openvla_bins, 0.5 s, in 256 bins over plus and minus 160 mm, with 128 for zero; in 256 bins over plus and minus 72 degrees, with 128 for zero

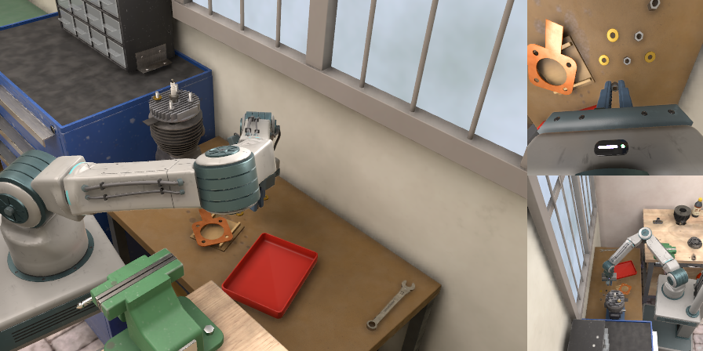R -18 70 1368, -3 79 62, 70 -43 58, 12. Base. Camera 943, 2 -79 -61

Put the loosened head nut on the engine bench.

128 145 142 128 130 129 0 128 128 128
